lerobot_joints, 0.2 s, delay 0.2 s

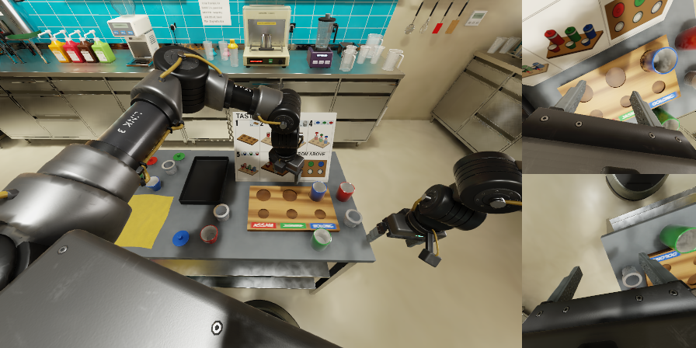R joints 99 40 -111 124 -71 -6 158, 444 -256 129, 6 3 -100, -23 97 2, 102. L joints 99 13 -111 92 -64 -1 150, 574 90 140, 18 -7 -98, -33 -95 1, 80. Torso joints 841. Base. Head 20 49. Camera 124 26 654, 62 23 -75, 34 -94 0
{"right_j1.pos": 98.7, "right_j2.pos": 40.3, "right_j3.pos": -111.0, "right_j4.pos": 123.5, "right_j5.pos": -71.1, "right_j6.pos": -5.7, "right_j7.pos": 158.2, "right_grip.pos": 93, "left_j1.pos": 99.1, "left_j2.pos": 13.0, "left_j3.pos": -111.5, "left_j4.pos": 92.3, "left_j5.pos": -64.3, "left_j6.pos": -1.1, "left_j7.pos": 150.5, "left_grip.pos": 72, "t1.pos": 841.1, "forward.pos": 0.0, "left.pos": 0.0, "turn_left.pos": 0.0, "pan.pos": 20.0, "tilt.pos": 48.8}

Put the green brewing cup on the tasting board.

{"right_j1.pos": 97.8, "right_j2.pos": 36.5, "right_j3.pos": -110.0, "right_j4.pos": 125.2, "right_j5.pos": -70.0, "right_j6.pos": -7.7, "right_j7.pos": 155.7, "right_grip.pos": 89, "left_j1.pos": 101.2, "left_j2.pos": 25.2, "left_j3.pos": -113.3, "left_j4.pos": 102.7, "left_j5.pos": -65.5, "left_j6.pos": -1.2, "left_j7.pos": 152.4, "left_grip.pos": 72, "t1.pos": 840.6, "forward.pos": 0.0, "left.pos": 0.0, "turn_left.pos": 0.0, "pan.pos": 20.0, "tilt.pos": 48.8}
